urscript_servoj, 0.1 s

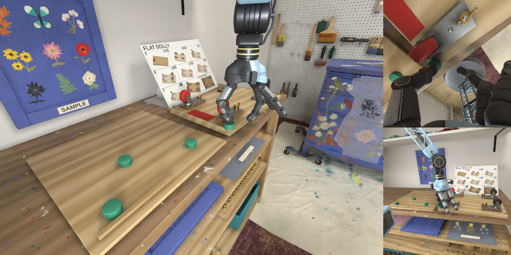R joints -4 35 -43 130 50 34 68, 470 -233 67, 1 1 -100, -83 -56 -2, 45, tips 0 -35 175, 30 125 157, 0 34 178, -30 125 157. Torso joints 497. Base. Camera 357 304 321, 42 -77 -48, -89 -46 -4
servoj([-0.0623, 0.6130, -0.7540, 2.2661, 0.8668, 0.5935, 1.1797])
rq_move(179)
set_thumb([0.000, -0.035, 0.175])
set_index([0.030, 0.125, 0.157])
set_middle([0.000, 0.034, 0.178])
set_ring([-0.030, 0.125, 0.157])
set_torso([0.497])
set_base([0.000, 0.000, 0.0000])

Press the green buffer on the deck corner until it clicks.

servoj([-0.0535, 0.6383, -0.7364, 2.2619, 0.8802, 0.5801, 1.1773])
rq_move(178)
set_thumb([0.000, -0.036, 0.176])
set_torso([0.496])
set_base([0.000, 0.000, -0.0003])
